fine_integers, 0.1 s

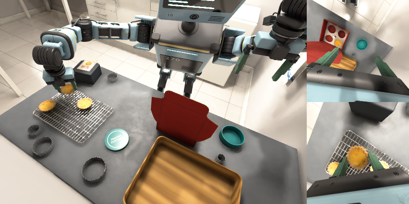R 545 -500 84, -17 -11 -98, -52 85 -1, 59. L 499 253 329, 0 0 -100, 0 100 0, 110. Base. Camera 982 3 628, -65 -12 -75, -24 97 6
54506,-49958,8440,7974,-28409,892,5914,49888,25277,32945,-8,31402,-7,11000,0,0,0

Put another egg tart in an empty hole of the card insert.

54133,-45105,9458,8056,-28318,854,5825,49909,25282,32927,-7,31402,-12,11000,5,8,1
